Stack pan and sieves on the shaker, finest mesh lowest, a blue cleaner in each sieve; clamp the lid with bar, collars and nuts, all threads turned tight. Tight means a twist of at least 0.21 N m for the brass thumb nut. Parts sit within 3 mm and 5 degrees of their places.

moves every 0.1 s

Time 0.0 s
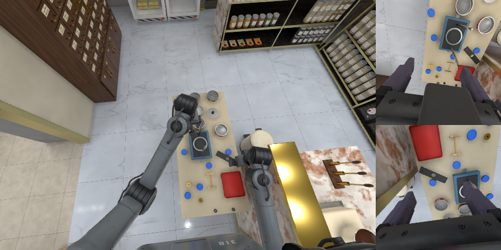C569 R565692272500600500401500489094e569646182 L496667313500600500599500511094e455642237

hold
hold
Le494499505
Le490498508
Le491498507
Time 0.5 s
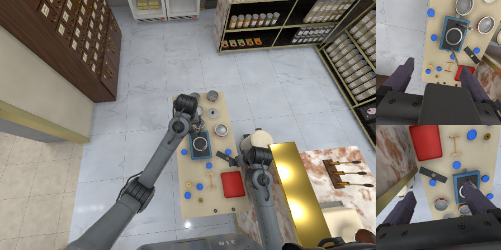C569 R565692272500600500401500489094e569646182 L496667313500600500599500511094e453642239

hold
hold
hold
B500500502
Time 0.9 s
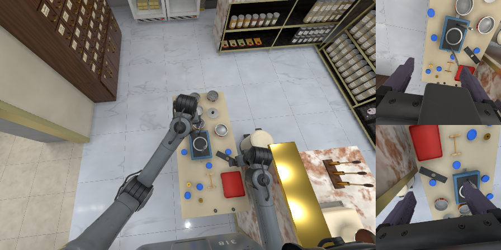C569 R565692272500600500401500489094e569646182 L496667313500600500599500511094e452642240

B502500508
B504501517
B506502528
B508503539
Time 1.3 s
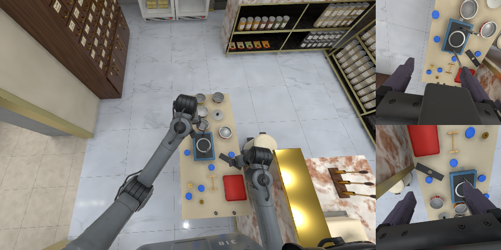C568 R564689275500600500401500488094e569643184 L495664314500600500599500512094e452638242

B510503548
B512504555
B513504562
B514505568
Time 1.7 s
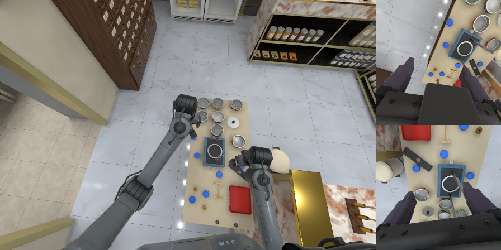C570 R564690269500600500401500486094e570644177 L493665307500600500599500514094e453639234

B515505572
B515506575
B515506577
B516506577
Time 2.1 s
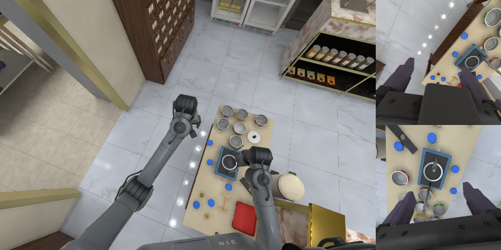C569 R560691273500600500401500486094e565645180 L490666312500600500599500514094e449640239

B516505575
B515505573
B514505569
B513504563
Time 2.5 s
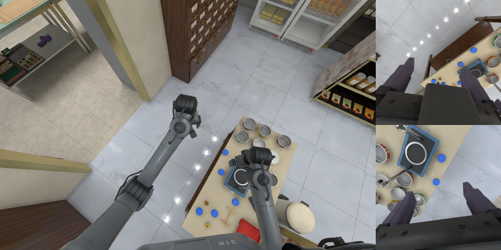C568 R566690275500600500401500488094e571644183 L496665314500600500599500512094e455639242

B512504556
B510504549
B508503540
B506502531
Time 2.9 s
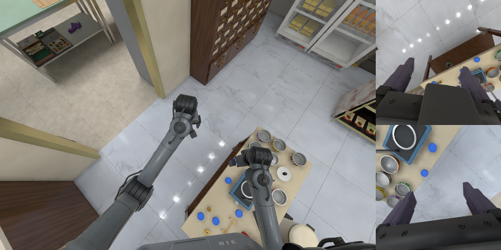C569 R569692270500600500401500488094e573646179 L499667310500600500599500512094e457641237

B504501521
B502500510
hold
hold
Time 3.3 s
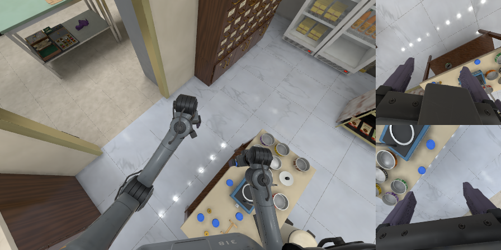C568 R568691270500600500400500491094e570645181 L500666313500600500600500509094e454640241

hold
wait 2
R500500501
R498499505501497499500
R495499511503494499500
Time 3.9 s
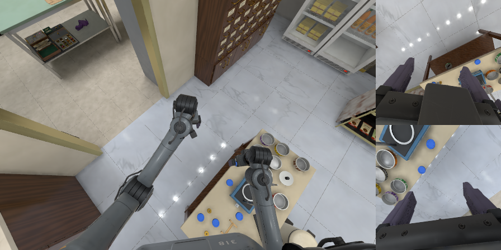C568 R568691271501600501401501489094e570645181 L500666313500600500600500509094e454640241

R491498518505490498500
R487497524506486497500
R484495531508482496500
R479494535510478495500
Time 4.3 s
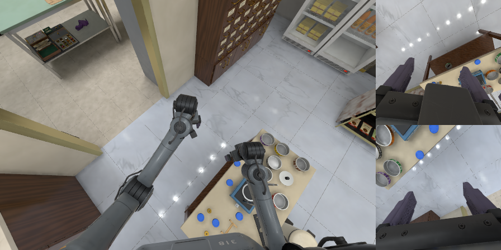C568 R562690282504599510405507469094e575647188 L500666313500600500600500509094e454640241

R475493537511474494500
R471492538512471493500
R467492538513468492500
R464494534512465491500
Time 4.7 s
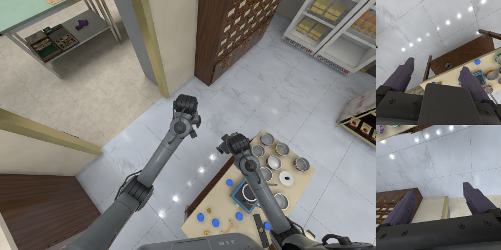C568 R550686299507595531429526435094e586648202 L500666313500600500600500509094e454640241

R464498529511462490500
R466502522511460488500
R472509514509459486500e534484542
R482516509506459485500e534479543
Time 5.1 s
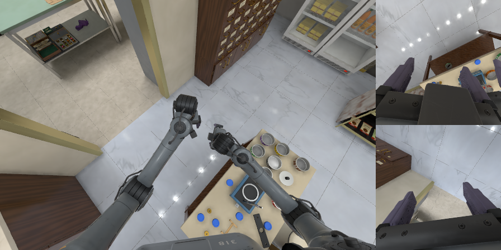C568 R536688309501588547484547413094e600643220 L500666313500600500600500509094e454640241

R491519505504462488500e533475540
R503521501502466491500e534470537
R518525496498470492500e535464534
R531525496495476494500e533459531
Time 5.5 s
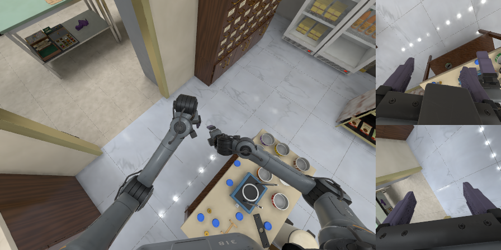C569 R535699310490587547539547421094e613631238 L498668312500600500600500510094e453642240

R537518500493485500500e531457526
R537509505492493506500e528457520
R539503507491497509500e526457514
R544498505490500510500e525457509
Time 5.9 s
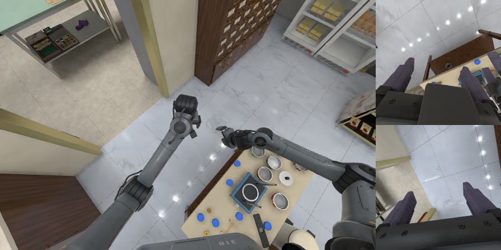C568 R554702311479591536547541422094e628611246 L500666313500600500600500509094e454640241

R549494502490503509500e523458503
R552490499489506509500e521459498
R553486496488507510500e519462494
R562485492489507508500e519463487
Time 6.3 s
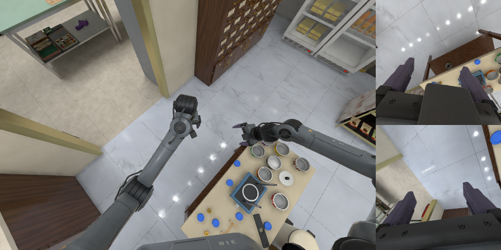C568 R577698311468592523535534413094e638592245 L500666313500600500600500509094e454641241

R584491485493501500500e518466481
R601499477497493490500e516471477
R600502472498489485500
R589500470498488486500
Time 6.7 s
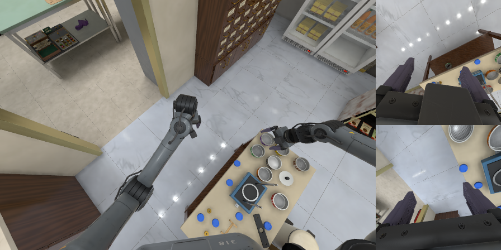C569 R616697301476596514544524413094e643581236 L498668312500600500600500510094e453642240

R581498467497489487500
R573495466496490488500
R564493467496491490500
R554492468497492493500
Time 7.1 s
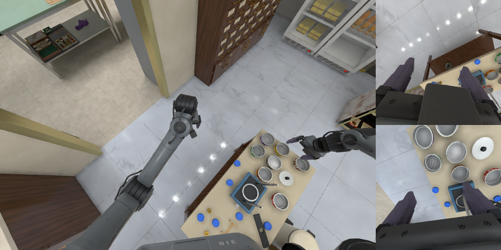C569 R649695286492599506560510421094e646575228 L498668312500600500600500510094e453642240

R545492470497494494500
R537493475497495495500
R528494479497496496500
R520495484498497497500
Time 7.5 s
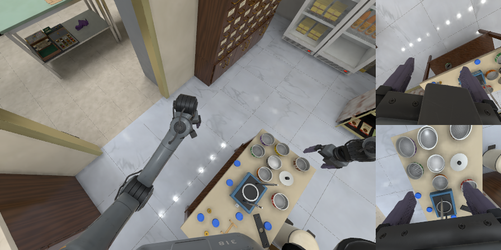C569 R665692274498600501567502426094e647570223 L498668312500600500600500510094e453642240

R513496490498498498500
R506498495
hold
hold
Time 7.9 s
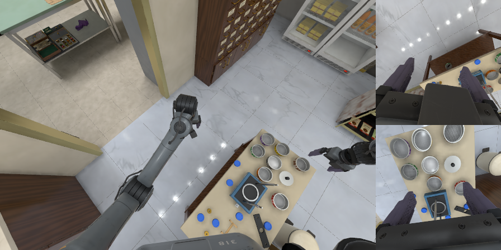C568 R671689270500600500568500426094e648568221 L500666313500600500600500509094e454640241

hold
R500502500 L500501500
R500505500e500504500 L500504500e500504500
R500509500e500510499 L500510500e500510500
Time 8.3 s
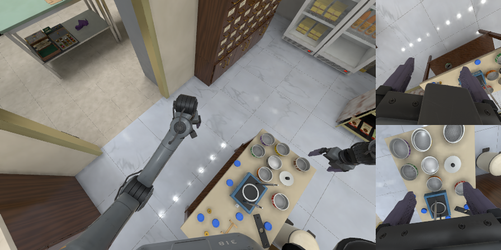C569 R669692271500600500568500427094e647570222 L498669312500600500600500510094e453642240

R500514500e500515499 L500515500e500516500
R500519501e500518500 L500519500e500519500
R500523500e500521501 L500522500e500521499
R500525500e500523502 L500525500e500521498
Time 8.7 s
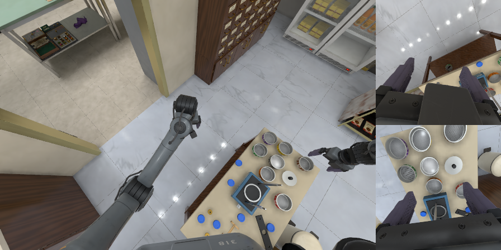C569 R674691272500600500568500427094e652568223 L503668313500600500600500510094e458640241

R500523500e500521501 L500523500e500520499
R500520500e500519500 L500520500e500520500
R500521500e500520500 L500521500e500521500
R500521500e500521500 L500521500e500521500
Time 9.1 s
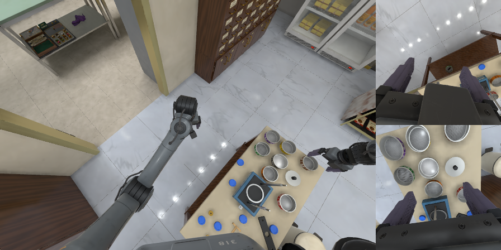C569 R664690272500600500569500428094e643566223 L493666310500600500599500511094e449638237

R500519500e500520499 L500519500e500520500
R500519500e500520499 L500519500e500520500
R500521500e500520500 L500521500e500520500
R499520500e500520500 L500520500e499520500
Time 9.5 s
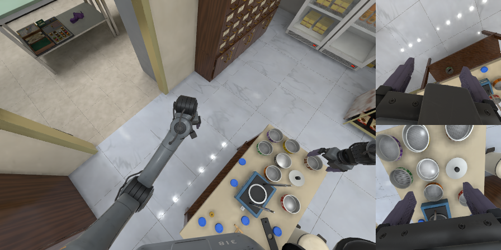C569 R666692271500600500569500428094e645568222 L495668310500600500599500511094e451640237

R500519500e500520499 L500519500e500520500
R501520500e500520500 L500519500e500520500
R500520500e500519500 L500520500e500520500
R499519500e500519499 L500520500e500520500
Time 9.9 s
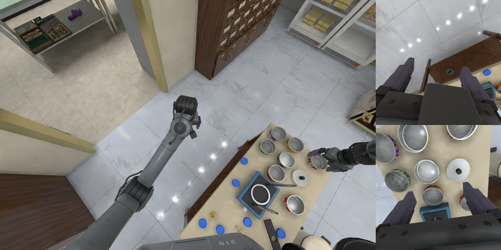C569 R667691272500600500569500428094e645568223 L495668310500600500599500511094e451639237

R500519500e500520499 L500520500e500520500
R501520500e500520500 L500519500e500520500
R500520500e500520500 L500519500e500520500
R499519500e500519499 L500519500e500520500
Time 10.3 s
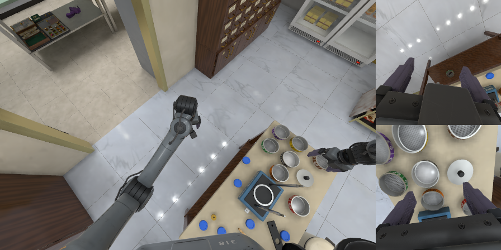C569 R671692272500600500569500428094e649569223 L499669310500600500599500511094e455641237

R500518501e500518499 L500518500e499520501
R501515500e500517497 L500514500e499519502
R500510500e500512497 L500510500e500514502
hold
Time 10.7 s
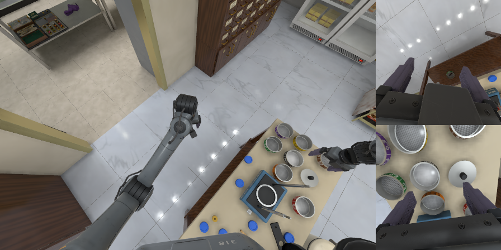C569 R670690272500600500569500427094e648568223 L498666312500600500599500511094e454641239

hold
hold
hold
hold
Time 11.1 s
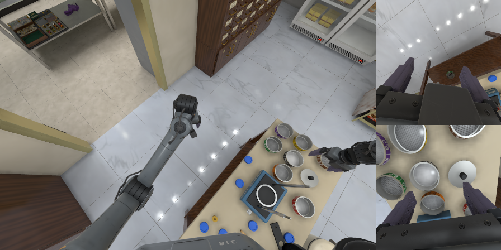C569 R670690272500600500569500427094e648568223 L498666312500600500599500511094e454641239

R500507499
R500516499500500500460
R500529500500500500460
R500540500500500500460
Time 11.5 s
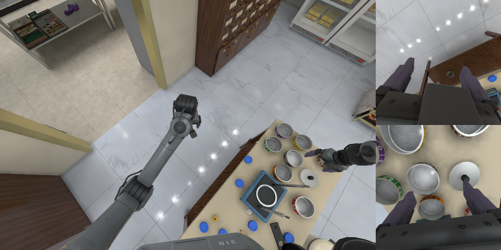C569 R670699272500600499569500427094e647572226 L498666312500600500599500511094e454641239

R499545500
R500543500501500500460
R500532500501500500460
R500519499500500499461
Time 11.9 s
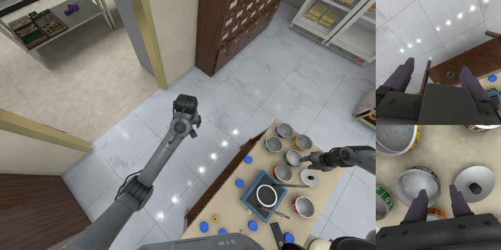C569 R669716272499600500569500427037e644585234 L498666312500600500599500511094e454641239

R501508500500500499500
hold
hold
R500500500
R500501500
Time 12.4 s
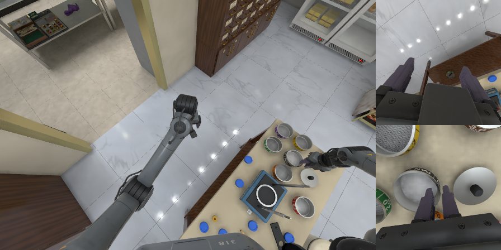C569 R670717272500600500569500427019e643586235 L498666312500600500599500511094e454641239

R500506500
R500512499
R499516499
R499518500500500500481
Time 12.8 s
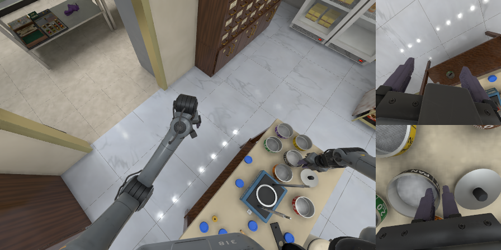C569 R670723272500600500569500427019e642590236 L498666312500600500599500511094e454641239

R500513500
R500507500
R501503500
hold
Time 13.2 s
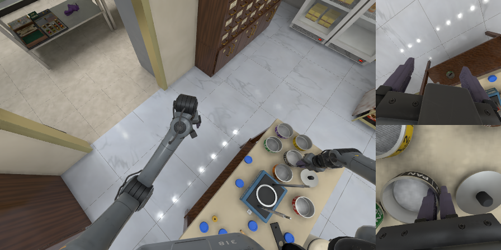C569 R670726272500600500569500427006e640594238 L498666312500600500599500511094e454641239

hold
hold
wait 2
R500495500
R501489499
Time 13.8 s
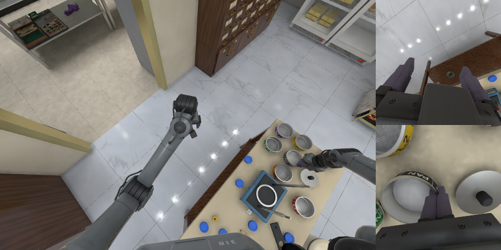C569 R669725272500600500569500427005e640593237 L498666312500600500599500511094e454641239

R504480494500502500500
R504473487500503500500
R502471478500503501500
R497474469500502501500
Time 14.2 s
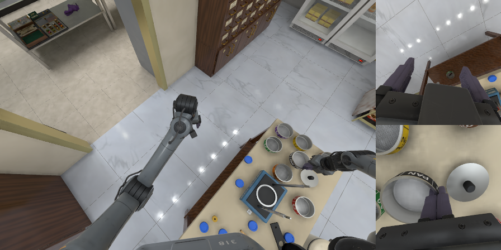C569 R671714266500600500566500425005e645582231 L498666312500600500599500511094e454641239

R490479458
R483484450
R477488446500498500500
R472492446500497500500e502473480
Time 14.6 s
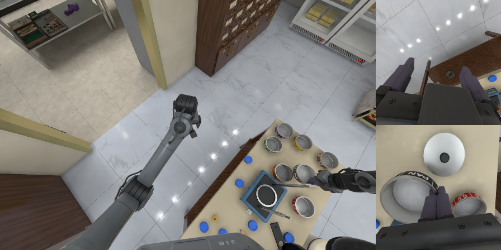C569 R664706245501600500567500425005e648567220 L498666312500600500599500511094e454641239

R467495448500497501500e501482482
R462497452500496501500e500486486
R457498458500495501500e499490494
R451498464500495501500e499496498
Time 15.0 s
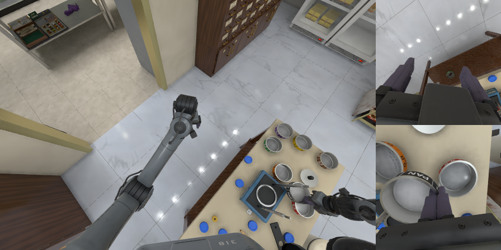C569 R647705224500600500571500430005e648560214 L498667312500600500599500511094e454641239

R448498475500496500500
R448499486500497500500
R451502499500499501500
R458503509500501501500
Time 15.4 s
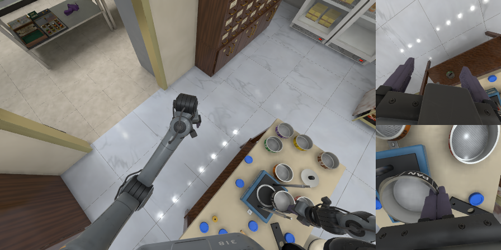C569 R624704217500600500574500433005e648561215 L498665312500600500599500511094e454641240

R469505514500502500500
R480507513500502500500
R490509508500502501500
R497509503
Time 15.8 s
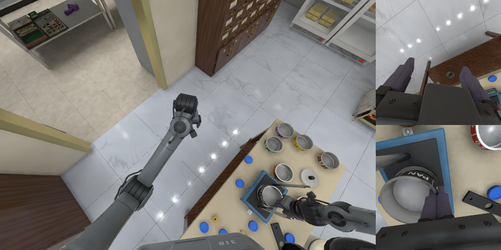C569 R614707222500600500572500430005e648568219 L498665312500600500599500511094e454641240

R500506500
hold
hold
hold
R500501500501500499500
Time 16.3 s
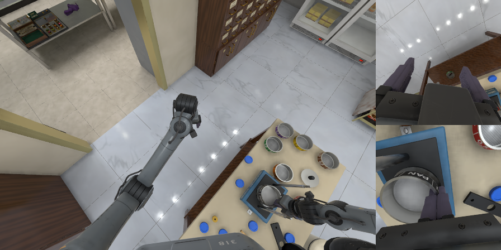C569 R614709222500600500572500430005e648570219 L498665312500600500599500511094e454641240

R500502500
R500504499
R501506500
R500506500
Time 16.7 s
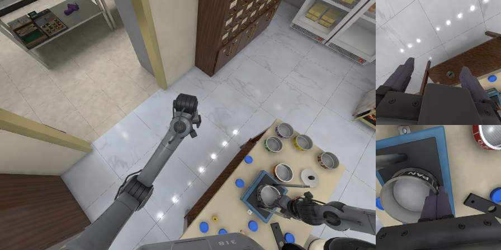C569 R614711222501600500572500430005e648572220 L498665312500600500599500511094e454641240

R499504500
R500503501
hold
hold
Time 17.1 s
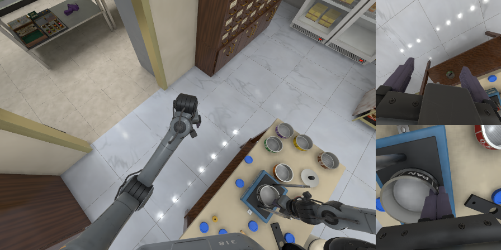C569 R614712222500600500572500430005e648573221 L498665312500600500599500511094e454641240

R500500500
R500500500500500500511
hold
hold
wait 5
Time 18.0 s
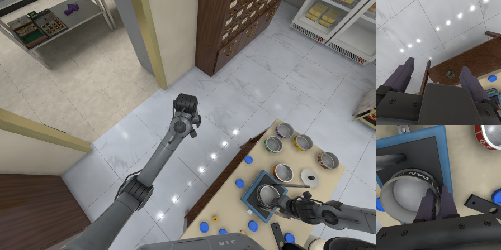C569 R614712222500600500572500430016e648573221 L498665312500600500599500511094e454641240

hold
hold
R500493500
R500486500
R501481500
